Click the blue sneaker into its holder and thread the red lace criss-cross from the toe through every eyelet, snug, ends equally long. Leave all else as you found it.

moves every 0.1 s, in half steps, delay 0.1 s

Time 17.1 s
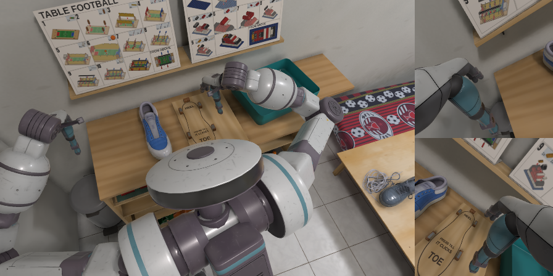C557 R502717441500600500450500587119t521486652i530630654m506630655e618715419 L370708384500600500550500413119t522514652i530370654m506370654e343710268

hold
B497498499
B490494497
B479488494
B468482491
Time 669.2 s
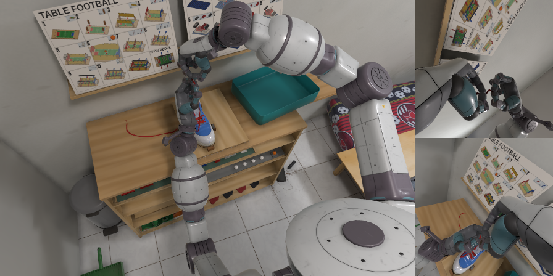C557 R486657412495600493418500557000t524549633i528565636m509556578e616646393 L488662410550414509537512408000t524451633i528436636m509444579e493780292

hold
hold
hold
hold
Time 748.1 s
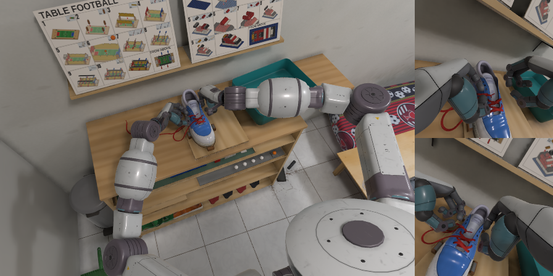C557 R495730439481598510455483587001t524542633i527574635m509554593e632672396 L476735431579557523533492406003t524459633i526424635m509446593e431740285

L503518510
L504514508
L502512505
L501508503
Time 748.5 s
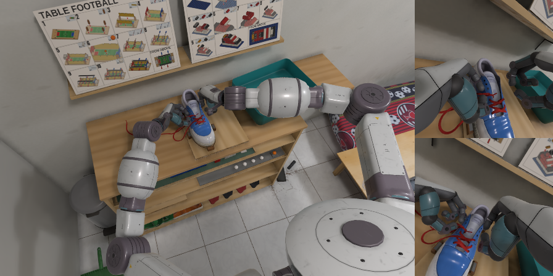C557 R495730439481598510455483587001t524542633i527574635m509554593e632672396 L477739433579557523533492406003t524459633i526424635m509446593e432741286

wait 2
Li500501500
Lt500496500i500504500
hold
Li500504500
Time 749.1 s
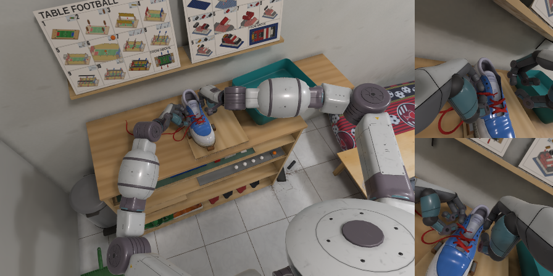C557 R495730439481598510455483587001t524542633i527574635m509554593e632672396 L477740433579557523533492406002t524458633i527425635m509446593e433742286

Lt500497500i500504500
Li500504500
Lt500497500i500504500
Lt500497500i500504500
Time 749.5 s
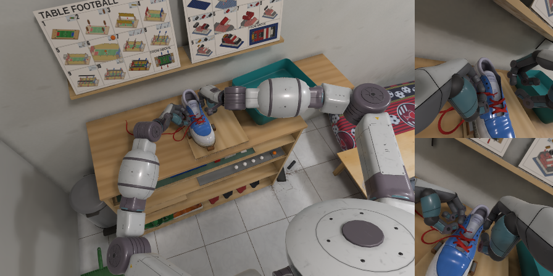C557 R495730439481598509455483587001t524542633i527574635m509554593e632672396 L477740433579557523533492406000t524454633i527430635m509446593e433742286

Lt501497501i501505500
Lt501496500i501505499
Lt500496500i501505499
Lt500495499
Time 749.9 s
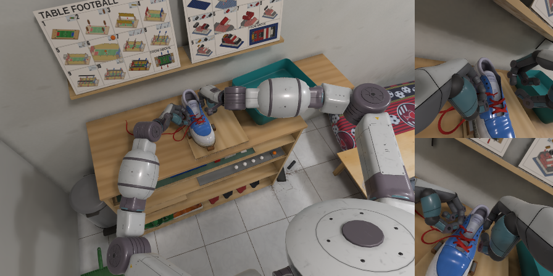C557 R495730439481598509455483587001t524542633i527574635m509554593e632672396 L477740433579557523533492406000t524451634i528434636m509446593e433742286

Lt500498498i500503498m500500499
Lt501495497i501506496m500500497
Lt501492496i502508495m500501496
Lt501492496m500500496
Lm500500496
Lm500500496
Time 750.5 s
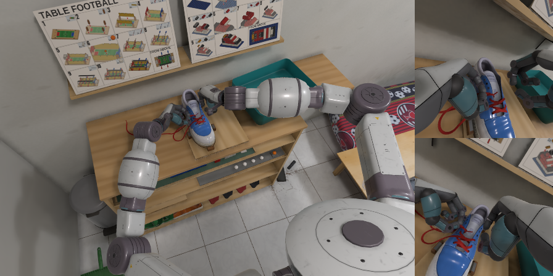C557 R495730439481598509455483587001t524542633i527574635m509554593e632672396 L477740433579557523533492406000t525450633i529435636m509446588e433742286

Lm500500496
Lm500500496
Lm500500496
L500500500506500502500m500500496
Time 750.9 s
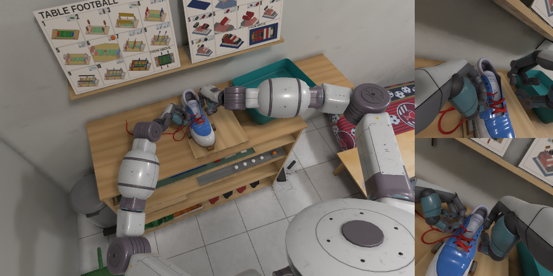C557 R495730439481598509455483587001t524542633i527574635m509554593e632672396 L477740433579557523533492406000t525450633i529435636m509446583e433742286

L502498501518500509500m500499497
L502498501531500513500m500499498
L503500499535500515500m500498498
L501500498536500513500
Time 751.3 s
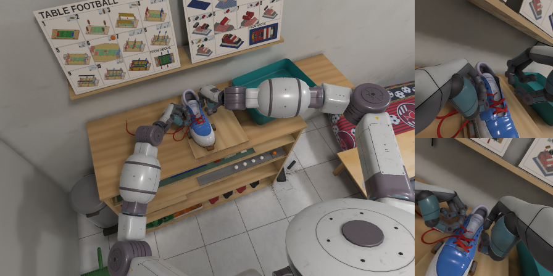C557 R495730439481598509455483587001t524542633i527574635m509554593e632672396 L477739433575558531533508406000t525450633i529435636m509445580e433745283

L501500498534500512500
L500500500532500511500
L502502501530500511500
L503500499528500510500e509518482
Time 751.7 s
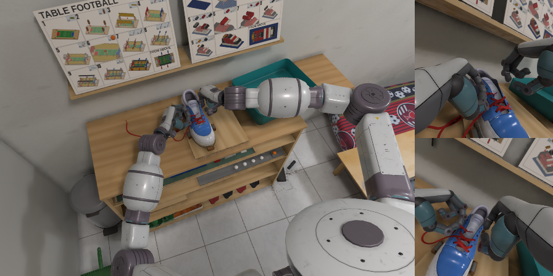C557 R495730439481598509455483587001t524542633i527574635m509554593e632672396 L476739434570556545531533411000t525450633i529435636m509444578e435751278

L503500499528500510500
L502498501528500512500
L504502499528502512500
L502500501523502508500
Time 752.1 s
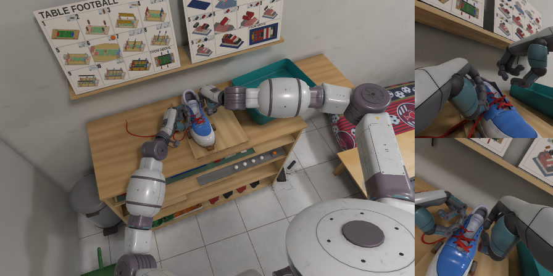C557 R495730439481598509455483587001t524542633i527574635m509554593e632672396 L477739434565552556527553420000t525450633i529435636m509444578e437755274

L500502500512500502500
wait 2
L500500500500500500500
hold
R492502497499500491500
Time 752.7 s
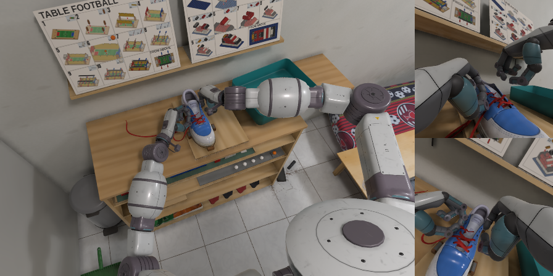C557 R495730439481598509455483587001t524542633i527574635m509554593e632672396 L477739434564548560526560424000t525450633i529435636m509444578e440757273

R479506494496502475500e437470503
R464510489495502462500e402456501
R460510488495502456500e384458497 L498502499
R467510490496502463500e398468493
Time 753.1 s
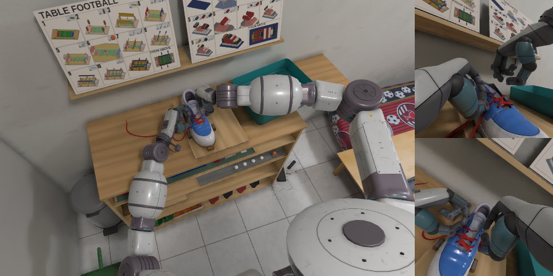C557 R492732438496600507454492588001t524542633i527574635m509554593e621667397 L477739434564548560526560424000t525450633i529435636m509444578e439758273

R482512496497502480500
R493510502
R499514504
R497514503
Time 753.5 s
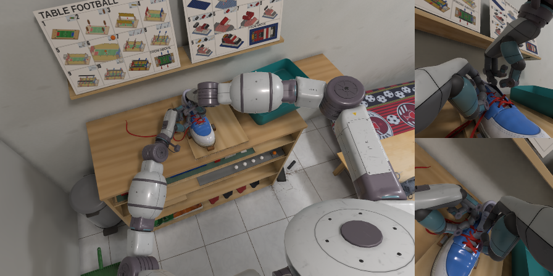C557 R488734437513599504454502589001t524542633i527574635m509554593e608664396 L477739434564548560526560424000t525450633i529435636m509444578e439758273

R494514504
R495512502
hold
hold
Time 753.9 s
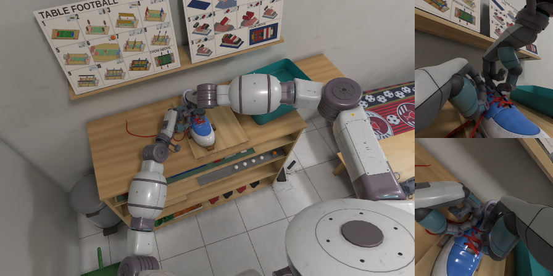C557 R487737437513599504454502589001t524542633i527574635m509554593e607666396 L477739434564548560526560424000t525450633i529435636m509444578e439758273

hold
hold
R499506504
R498512506
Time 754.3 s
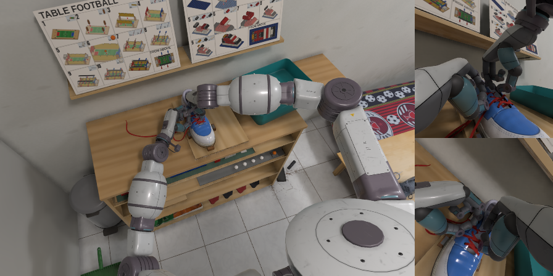C557 R487737437513599504454502589001t524542633i527574635m509554593e607666396 L477739434564548560526560424000t525450633i529435636m509444578e439758273

R498516506
R498514506
R499510504
R499508504
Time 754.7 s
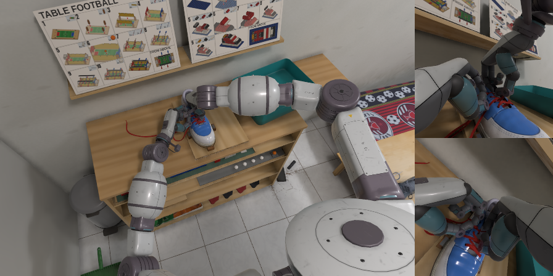C557 R487740439513599504454502589001t524542633i527574635m509554593e606668396 L477739434564548560526560424000t525450633i529435636m509444578e439758273

hold
hold
hold
R498502499
hold
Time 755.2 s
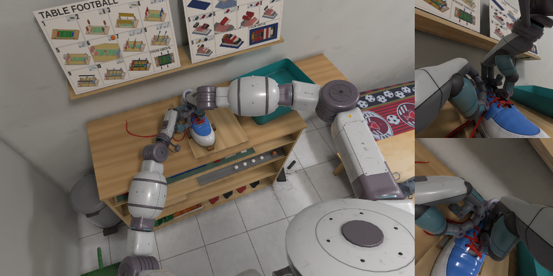C557 R487741439513599504454502589001t524542633i527574635m509554593e606668396 L477739434564548560526560424000t525450633i529435636m509444578e439758273

R497502501
R497502501
hold
hold
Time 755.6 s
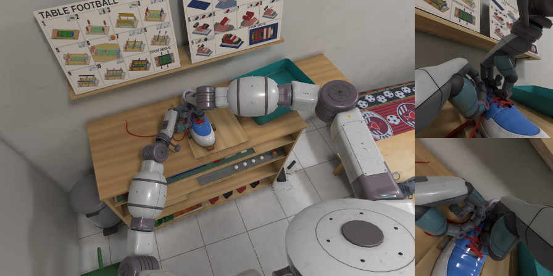C557 R486741439513599504454502589001t524542633i527574635m509554593e605669396 L477739434564548560526560424000t525450633i529435636m509444578e439758273

hold
Rt500504500i500497500
Rt500505500i500495500
Rt500505500
Rt500504500i500495500
Rt500504500i500495500
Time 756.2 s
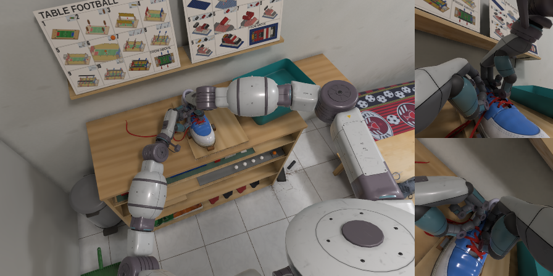C557 R486741439513599504454502589000t524547633i527570635m509554593e605669396 L477739434564548560526560424000t525450633i529435636m509444578e439758273

Rt500504500
Rt500500499i500499499
Rt501503498i501496498m500500498
Rt501505497i501494497m500499496
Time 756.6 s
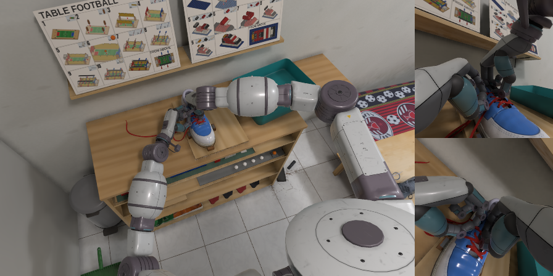C557 R486741439513599504454502589000t524549634i528566636m509554593e605669396 L477739434564548560526560424000t525450633i529435636m509444578e439758273

Ri501495498
Rm500500496
Rt501507497i501494497m500500496
Rt501508496i501493496m500500496
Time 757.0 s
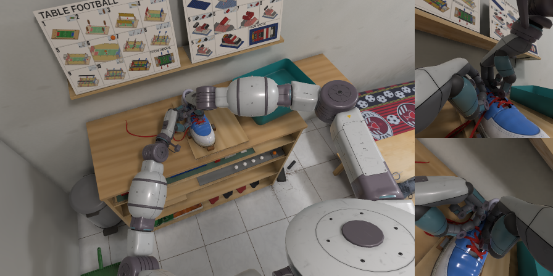C557 R486741439513599504454502589000t524549633i528565635m509553589e605669396 L477739434564548560526560424000t525450633i529435636m509444578e439758273

R500498500m500500496
R501494498t501508496m500500496
R503490497m500500496
R503488497m500500496
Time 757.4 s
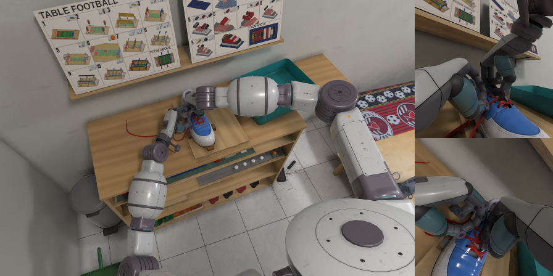C557 R486741439513599504454502589000t524550633i528565635m509554583e605668396 L477739434564548560526560424000t525450633i529435636m509444578e439758273

R503488497i502492496m500501497
R501488496e503488499
R501492498m500502499e496486499
Rt501509495e498494499
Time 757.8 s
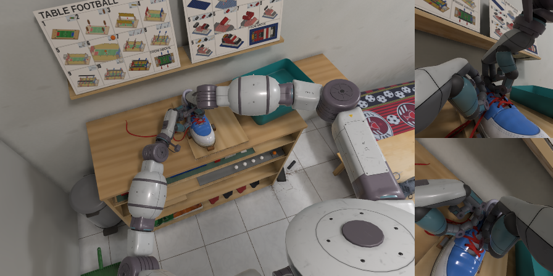C557 R487738438513599504454502589000t524550633i529565636m509555579e606667396 L477739434564548560526560424000t525450633i529435636m509444578e439758273

R500500500
R500500500
hold
Ri500492495 Lt500494497i500506496m500501501
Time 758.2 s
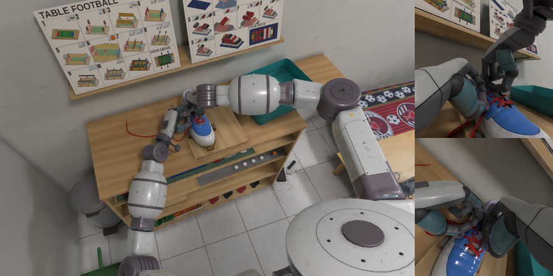C557 R487737438513599504454502589000t525550633i529565636m509556579e606666396 L477739434564548560526560424000t525450633i529435636m509444578e440757273

Lt500500498i500500498m500501506
Lt499507500i499492500m500502512
Lt500509500i498490500m500500510
Lt500509500i497490500m500499508
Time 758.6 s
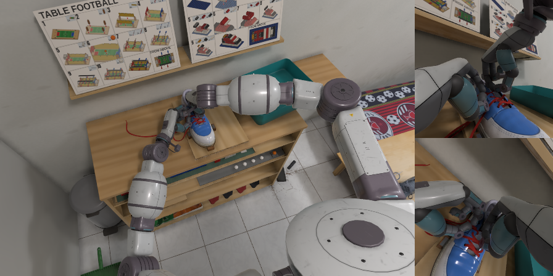C557 R487737438513599504454502589000t524550633i528565636m509556579e606666396 L477739434564548560526560424000t524454633i528431635m509446587e440757273

Lt500505500i498495500m500500504
hold
Lt500501501
Li500501500
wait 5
R503498499 L499494497497498501500t500500501
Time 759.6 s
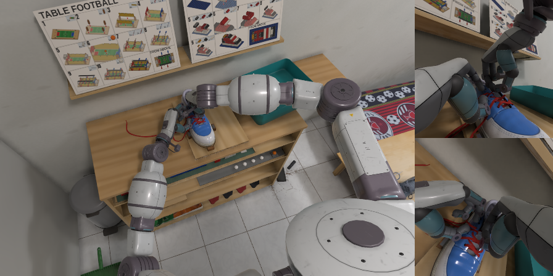C557 R487737438513599504454502589000t524550633i528565636m509556579e606666396 L477739434564548560526560424004t524460633i526425635m509446593e439757273

R507494498 L498484493491494501500
R511488500 L500474489485490501500
R513486500 L505470491478488501500t500499499
R515486499501500503500 L510470495474484501500
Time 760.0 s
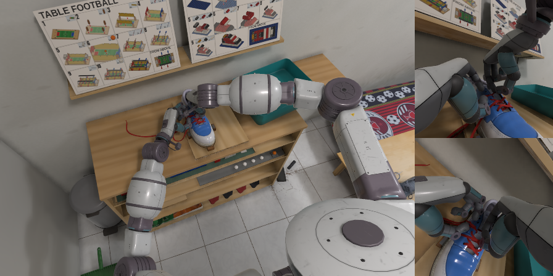C557 R488736438513599504454502589000t524550633i528565636m509556579e607666396 L476736433562552559528555422004t524460634i526425635m509446593e437755272

R519486500500500506500 L517470500471482503500
R521484501500500513500 L519474500476484502500
R523482502499500515500 L518478502483488500500
R522484499499500515500 L518486502489492500500
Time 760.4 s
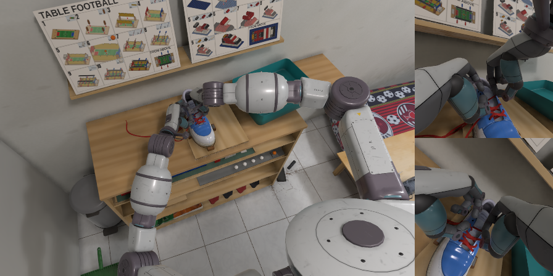C557 R491733438508600505454499589000t524550633i528565636m509556579e614665396 L479731432555563555537541416003t524459633i526425635m509446593e440756277

R521484501500500513500 L518492504493496502500
R521484501500500511500e543494498 L520494505496498501500
R520484503499498508500 L520494505497498501500
R522484504499498508500 L520494503497498501500
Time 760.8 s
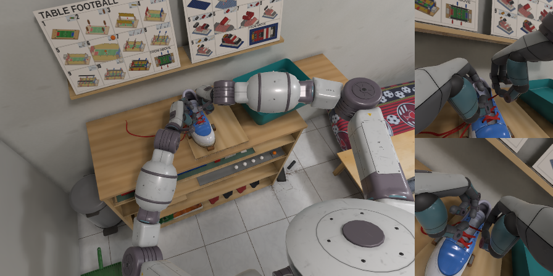C557 R495730438499600505454495589000t524550633i528565636m509556579e623666396 L483728433553566553540536416003t524459633i526425635m509446593e442756282

R522488504499500508500 L520494503496498501500
R522488504499500508500 L519494505496498501500
R520488503500500506500 L520494505496498501500
R516490502501500504500 L514496503
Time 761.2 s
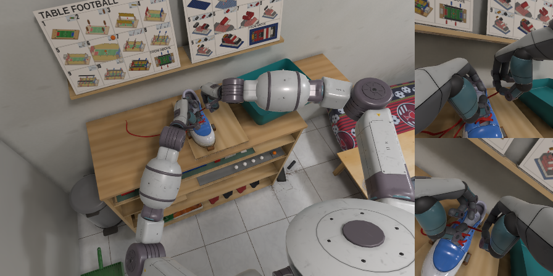C557 R500727439493600505454492588000t524550633i528565636m509556579e630666396 L487727433551568552542534416003t524459633i526425635m509446593e444756285

R508494501 L506498502498498499500
L500500500
hold
L500500500
